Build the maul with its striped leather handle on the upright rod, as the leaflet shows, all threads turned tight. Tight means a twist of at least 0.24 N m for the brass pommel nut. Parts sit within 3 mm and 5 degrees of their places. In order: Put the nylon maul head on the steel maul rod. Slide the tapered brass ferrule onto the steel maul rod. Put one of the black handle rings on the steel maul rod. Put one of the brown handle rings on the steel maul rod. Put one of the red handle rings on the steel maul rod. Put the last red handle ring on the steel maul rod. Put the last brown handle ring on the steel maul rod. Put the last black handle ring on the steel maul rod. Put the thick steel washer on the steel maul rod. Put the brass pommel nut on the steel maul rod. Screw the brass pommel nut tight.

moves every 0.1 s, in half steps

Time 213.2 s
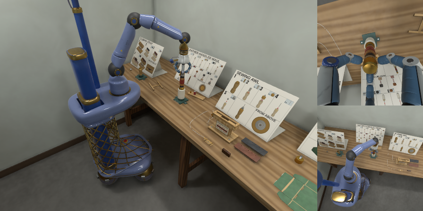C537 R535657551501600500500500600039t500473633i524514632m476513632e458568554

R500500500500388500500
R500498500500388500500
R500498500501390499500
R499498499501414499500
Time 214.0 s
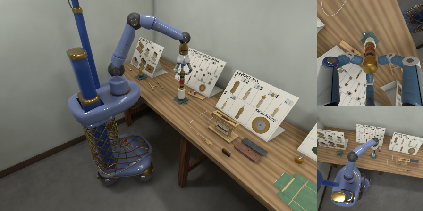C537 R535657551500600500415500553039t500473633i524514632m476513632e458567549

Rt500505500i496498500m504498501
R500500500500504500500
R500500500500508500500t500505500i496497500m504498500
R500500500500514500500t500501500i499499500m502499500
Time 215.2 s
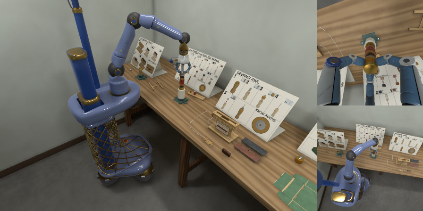C537 R535657551501600500525500597026t500479632i519510631m482510632e458568555

R500498500500608500500t500508495i487493492m512493492
R500498500500610500500i488494493m511493493
R499498501500610500500t500507495
R500498500500608500500t500506496m510494494
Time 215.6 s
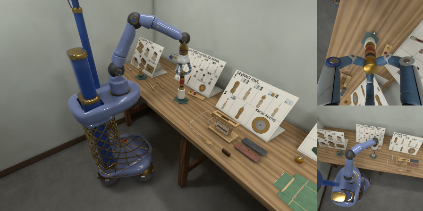C537 R535657551501600500587499550026t500479632i519510631m482510632e458568558

R499498499500608500500i489495494e500506525
R500498500500608500500
R500498500500608500500i490495494m509495494
R500498500500608500500
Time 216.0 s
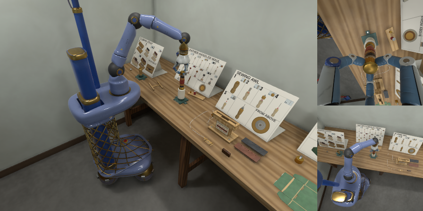C537 R535657551501600500596499474026t500478632i519510631m482510632e458570563

R500498500500608500500
R500498500500608500500
R500498500500608500500
R500498500500608500500e504514533
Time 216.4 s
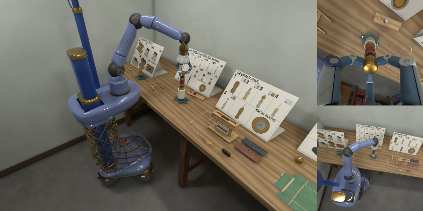C537 R535657551500600500549500413026t500478632i519510631m482510632e459572568

R500498500500608500500
R500498500500608500500
R500498497500610500500
R499498499500608500500
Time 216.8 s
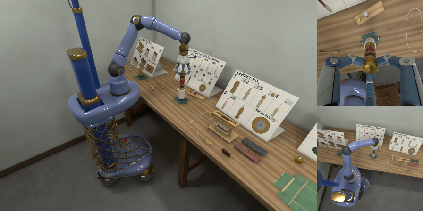C537 R535657551500600500472500404026t500478632i519510631m482510632e460575575

R500498500500608500500e507524538
R500498500500608500500
R500498500499608501500
R499498499499608501500
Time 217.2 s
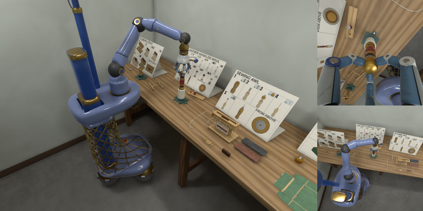C537 R535657551500600500412500452026t500478632i519510631m482510632e461580582

R500498500500608500500
R500498500500602500500
R500498500500564500500
R500498500500524500500
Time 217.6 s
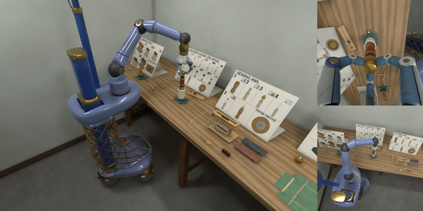C537 R535658551500600501400500508026t500478632i519510631m482510632e463585588

R499498499
hold
Rt500504497i492497496m507496496
R500498500500496500500t500502499i497499499m502499499
R500498500500490500500t500499500i501500500m499500500
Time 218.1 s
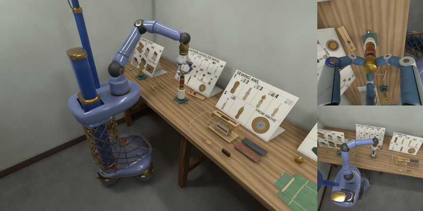C537 R535658551500600501400500507027t500478632i519510632m481510632e463585587

R499498499500480500500t500499500i501500500m499501500
R499498499500464500500t500498500i502501500m499501500
R500500500500440500500t500497500i502501500m499502500e496488487
R500502500500416500500t500496500i504502500m497502500
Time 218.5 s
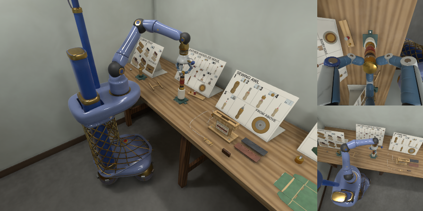C537 R535657551500600500402500480032t500476632i521511632m479511632e462583585

R500504500500400500500i502501500m497502500
R500502500500394500500
R500500500500392500500i501501500
R500500500501390499500m499501500
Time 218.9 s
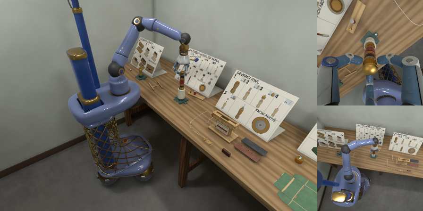C537 R535658551499600500442499419037t500473632i523513632m477513632e461578579

R500500500501390499500
R500500500500390500500e494482472
R500498500500390500500
R500500500500392500500
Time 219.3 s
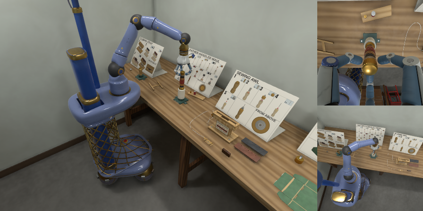C537 R535658551500600500519500402039t500473632i524513632m476514632e459573572

R499500499501392499500
R500500500500390500500
R500498500500390500500
R500498500501390501500
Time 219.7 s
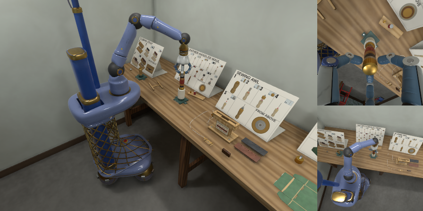C537 R535658551500600499583499445039t500473632i524513632m476514632e459570565

R500500500501390501500e500494480
R500500500500390500500
R499500501500392500500
R500498500500398500500
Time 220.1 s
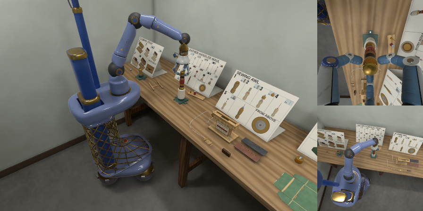C537 R535658551500600499598500521039t500473632i524513632m476514632e458569561

R500498500501434499500
R500500500
hold
hold
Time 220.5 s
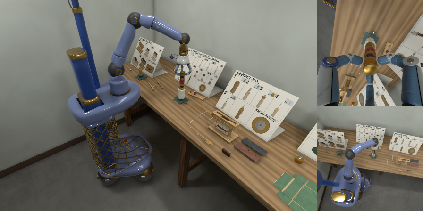C537 R535658551501600500587499549039t500473632i524513632m476514632e458568559

hold
Rt500503500i498499500m502499500
Rt500505500i496498500m504498500
R500500500499502501500m504498500
R500500500499504501500t500503500i496498500m504498500
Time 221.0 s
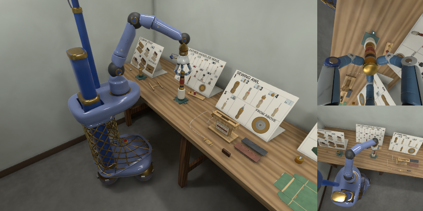C537 R535658551501600500588499548032t500477632i521512632m479512632e458569559

R500500500500506500500t500502500i496498500m504498500
R500500500500510500500t500498500i499499500m504498500
R500500500500526500500t500502499i495498498m505497498
R500500500500544500500t500510494i485492489m515491489
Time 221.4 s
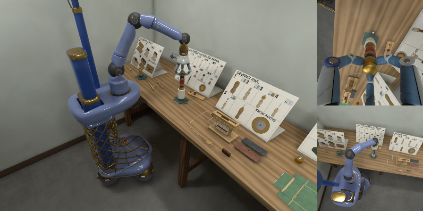C537 R535658551501600500592500539029t500477632i520510633m482511633e458569559

R500500500500570500500t500515491i480489484m519489484
R499498499500590500500i480490485m519488484
R500498500500600500500e500508525
R500498500500604500500t500516490i477489483m520487482
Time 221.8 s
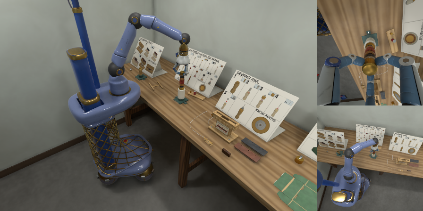C537 R535658551500600500598500480026t500478631i519509631m483511632e459570563

R500498500500606500500t500518488i475488480m522485479
R500498500499604499500t500519487i474487478m523485478
R499498499499604499500
R499496499499604499500
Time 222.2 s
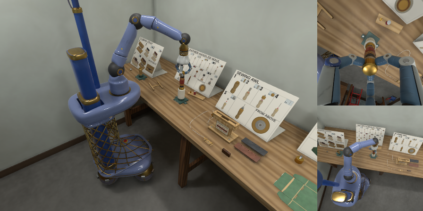C537 R535658551500600500557500418026t500479631i519510631m483511632e459572568

R500496500500604500500e503516534
R500496500499604501500
R500496500499604501500
R499496499497604500500
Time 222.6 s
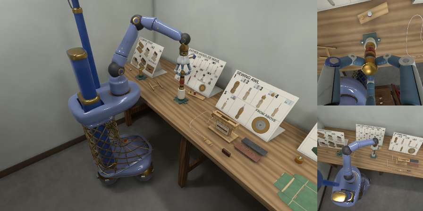C537 R535658551500600501485501401026t500479631i519509631m484511632e460575575

R499496499497604500500
R500496500499604501500t500515490i477490483m519485483
R500496500500604500500t500512492i479492486m515486486
R499496499500606500500i479493487e508528537
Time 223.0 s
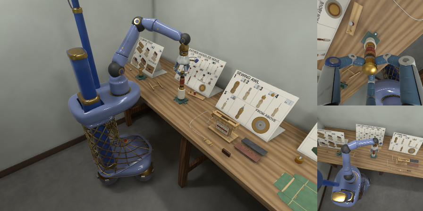C537 R535659551500600501421500439026t500479632i520508632m485513632e461579581

R500496500499606501500t500515490i477492484m517484483
R500498500499598501500t500517488i475492481m518481480
R500498500500562500500t500520486i474491479m518477477
R500496500500526500500m516475478
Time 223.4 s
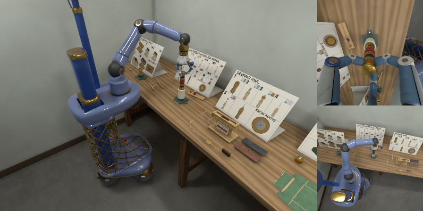C537 R535659551500600500400500498026t500478632i518508631m489517632e463585587

R500496500m515473478
Ri475491480
Rt500515490i480492486m514478483
R500496500500498500500t500505497i492497496m505493496
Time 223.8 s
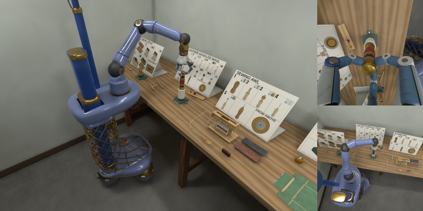C537 R535659551500600500400500499026t500478632i518507631m489517632e463585588

R500496500500494500500t500499500i500500501m500501500
R500498500501482501500t500499500i501501500m499501500
R500498500501466501500t500498500i502501500m498501500
R500500500500438500500t500498499i502501499m498501499
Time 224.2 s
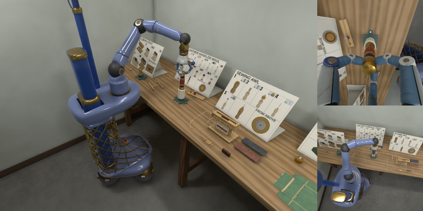C537 R535658551500600501402500480030t500475632i520509632m487519632e463583586

R499500499500420500500t500495500i505503499m493502499
R500498500500442500500t500496500i505504500m490499500
R500498500500476500500t500498501i503504501m491497501
Rm495496501
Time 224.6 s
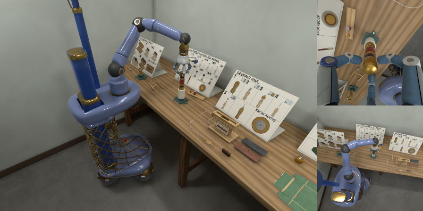C537 R535658551500600500414500448040t500471632i524513632m477517632e461580582

Rm498497501
Rt500501500m499498500
hold
R500502500m500499500
hold
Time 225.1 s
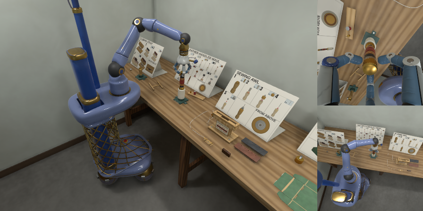C537 R535658551500600500414500449040t500472633i524514633m476514633e461580582

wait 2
Rt500505500i496498500m504497500
hold
Ri496498500m504497500
Rt500503500i496498500m504497500
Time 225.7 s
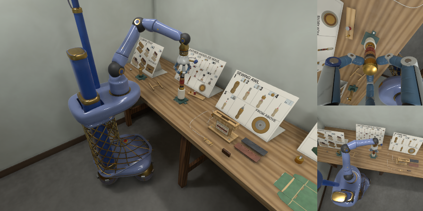C537 R535658551500600500414500449031t500477633i521512633m479512633e461580582

Rt500498500i496498500m505497500
Ri496498500m500500499
R500500500t500503498i495497497m506497496
Rt500513493i484491488m517491488
